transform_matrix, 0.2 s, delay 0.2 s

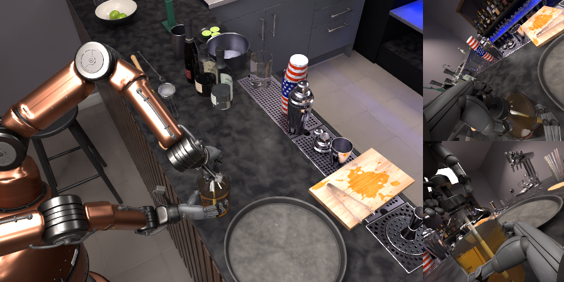R 511 348 74, 31 94 -13, 95 -32 1, 81, tips 14 -10 103, 18 93 101, 3 94 104, -11 92 101. L 519 354 186, -1 0 -100, -16 -99 1, 56, tips 13 -6 105, 18 -75 105, 3 -75 105, -11 -77 102. Camera 761 -270 1055, -24 63 -74, 95 30 -5
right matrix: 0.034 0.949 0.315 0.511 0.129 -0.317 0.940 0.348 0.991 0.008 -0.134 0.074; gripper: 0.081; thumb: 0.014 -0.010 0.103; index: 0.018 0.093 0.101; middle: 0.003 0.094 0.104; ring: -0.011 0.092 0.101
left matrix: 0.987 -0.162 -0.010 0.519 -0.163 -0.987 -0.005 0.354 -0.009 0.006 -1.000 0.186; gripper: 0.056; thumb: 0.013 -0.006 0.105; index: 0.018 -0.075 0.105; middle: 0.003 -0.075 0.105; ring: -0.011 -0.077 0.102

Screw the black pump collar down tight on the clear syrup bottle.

right matrix: 0.038 0.948 0.317 0.513 0.127 -0.319 0.939 0.347 0.991 0.004 -0.132 0.074; gripper: 0.076; thumb: 0.014 0.008 0.107; index: 0.018 0.086 0.104; middle: 0.003 0.087 0.105; ring: -0.010 0.089 0.102
left matrix: 0.987 -0.163 -0.011 0.518 -0.163 -0.987 -0.005 0.355 -0.010 0.007 -1.000 0.184; gripper: 0.052; thumb: 0.012 -0.007 0.105; index: 0.018 -0.071 0.105; middle: 0.003 -0.071 0.105; ring: -0.011 -0.072 0.102
